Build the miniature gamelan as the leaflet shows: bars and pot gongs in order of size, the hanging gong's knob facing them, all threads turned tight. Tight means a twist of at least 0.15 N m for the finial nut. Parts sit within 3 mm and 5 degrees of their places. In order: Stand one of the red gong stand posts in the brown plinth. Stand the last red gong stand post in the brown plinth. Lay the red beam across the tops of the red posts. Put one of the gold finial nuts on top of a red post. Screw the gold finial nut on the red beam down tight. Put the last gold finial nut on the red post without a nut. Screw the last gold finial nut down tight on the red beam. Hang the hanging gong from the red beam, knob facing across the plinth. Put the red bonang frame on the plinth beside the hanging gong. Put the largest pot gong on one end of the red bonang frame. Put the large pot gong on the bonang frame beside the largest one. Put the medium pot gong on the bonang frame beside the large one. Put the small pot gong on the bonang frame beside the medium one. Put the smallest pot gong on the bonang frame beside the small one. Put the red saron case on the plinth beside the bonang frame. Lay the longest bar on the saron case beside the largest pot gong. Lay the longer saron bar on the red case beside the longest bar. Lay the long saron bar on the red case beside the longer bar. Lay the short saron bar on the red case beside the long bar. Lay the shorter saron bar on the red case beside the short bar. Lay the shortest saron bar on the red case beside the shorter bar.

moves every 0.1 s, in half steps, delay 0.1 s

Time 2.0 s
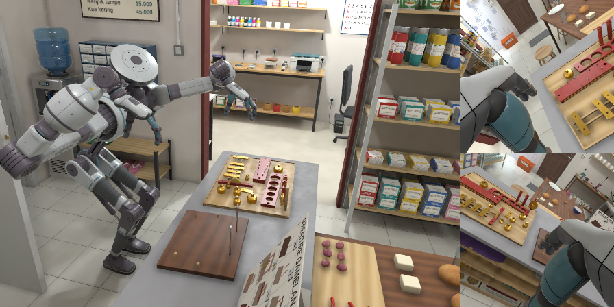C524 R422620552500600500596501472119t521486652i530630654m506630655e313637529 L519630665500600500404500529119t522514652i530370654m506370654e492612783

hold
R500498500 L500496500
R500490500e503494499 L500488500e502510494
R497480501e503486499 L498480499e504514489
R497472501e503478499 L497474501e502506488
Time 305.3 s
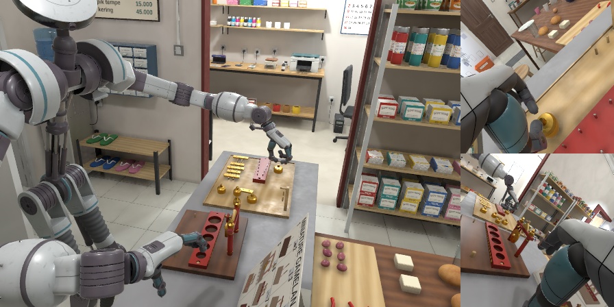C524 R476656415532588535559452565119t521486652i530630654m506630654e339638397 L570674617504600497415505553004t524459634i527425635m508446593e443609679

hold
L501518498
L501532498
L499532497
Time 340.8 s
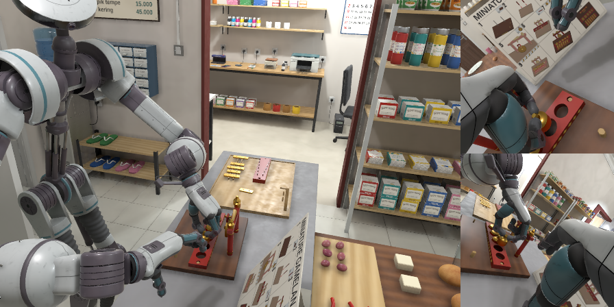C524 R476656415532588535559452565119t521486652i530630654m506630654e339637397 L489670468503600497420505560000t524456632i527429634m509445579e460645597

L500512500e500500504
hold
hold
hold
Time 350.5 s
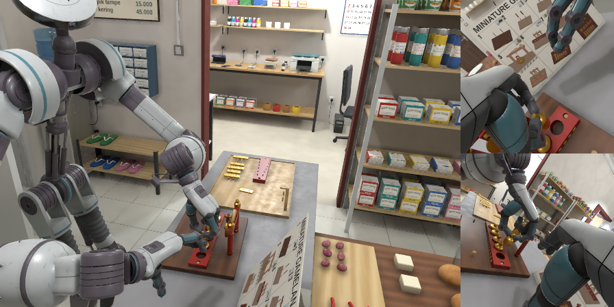C524 R476656415532588535559452565119t521486652i530630654m506630654e339637397 L488664459503600496419505559000t524456633i527429635m509445579e462643589

L497538492
L499528497
L498518499500502500500
hold
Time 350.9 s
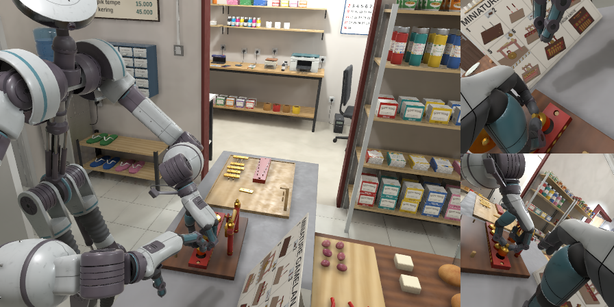C524 R476656415532588535559452565119t521486652i530630654m506630654e339637397 L487672457503600496420505559000t524456633i527429635m509445579e460645588

hold
hold
L502504501
L503508499
L501510498502500501500
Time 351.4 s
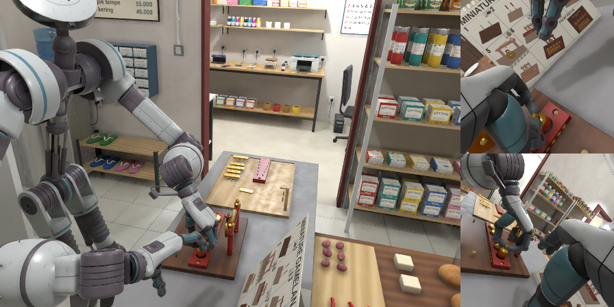C524 R476656415532588535559452565119t521486652i530630654m506630654e339637397 L488672457503600496420505560000t524456633i527429635m509445579e460645588

L500508500
L500508500
L500510500
L498512499
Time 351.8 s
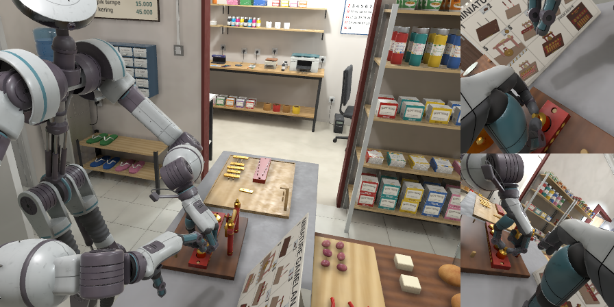C524 R476656415532588535559452565119t521486652i530630654m506630654e339637397 L488675457503600497420504560000t524456633i527429635m509445579e459646588

L500514500
L500512500
L500506500
hold
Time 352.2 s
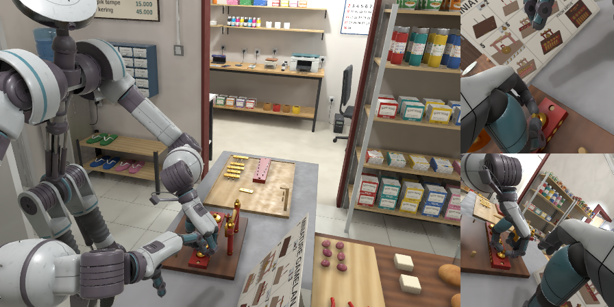C524 R476656415532588535559452565119t521486652i530630654m506630654e339637397 L488677457503600497420504560000t524456633i527429635m509445579e459647588

hold
Lt501493497i501507497
Lt500498499i500503499
Lt500501500i500499500
hold
Lt500501500i500499500
Li500499500
Lt500502500i500498500
L500502500
L500500500
L500494500
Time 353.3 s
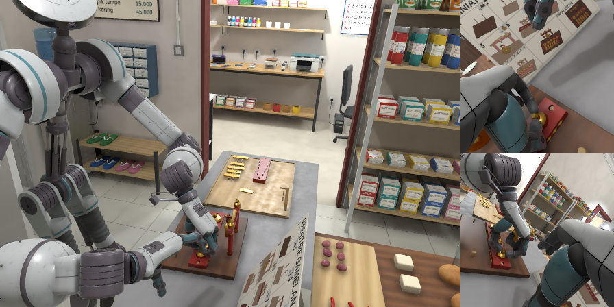C524 R476656415532588535559452565119t521486652i530630654m506630654e339637397 L488677457503600497420505560003t524459633i527426635m509445579e459647588

L500484500t501501500
L500474500t501500500m500501505
L500468500i499499500m500502509
L500468500m500502509e513486494
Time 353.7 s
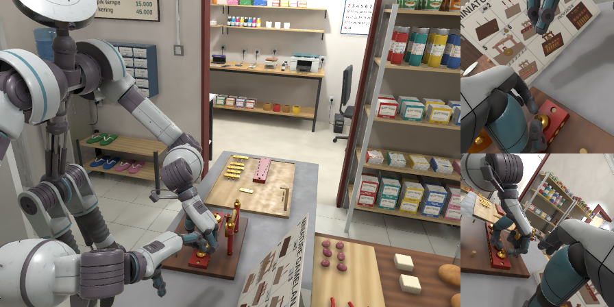C524 R476656415532588535559452565119t521486652i530630654m506630654e339637397 L488673457503600497420505560004t524460633i527425635m509445582e460646588

L500470500m500500508e512486496
L500482500e508492497
Lm500499503
Lm500499502
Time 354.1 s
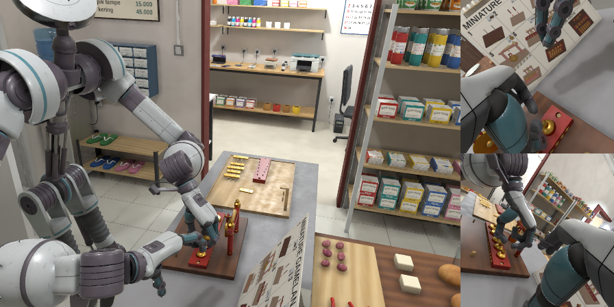C524 R476656415532588535559452565119t521486652i530630654m506630654e339637397 L488668457503600497420505560004t524459633i526424635m509446591e461644587

hold
Lt500500501i500500501
L500500500t500504505i499494507m499500505
Lt500515515i500478518m498494527
